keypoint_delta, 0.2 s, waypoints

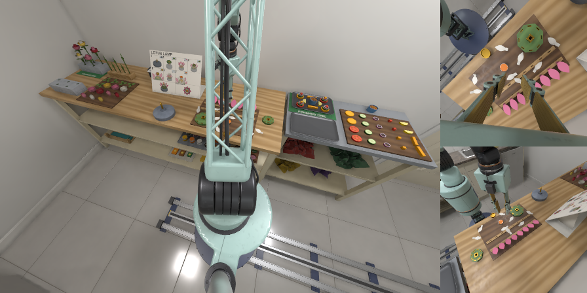R 39 556 772, 2 100 0, -39 1 92, 46. Base. Camera 745, 0 81 58, 100 0 0

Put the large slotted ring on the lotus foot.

R442529496504501504488499496
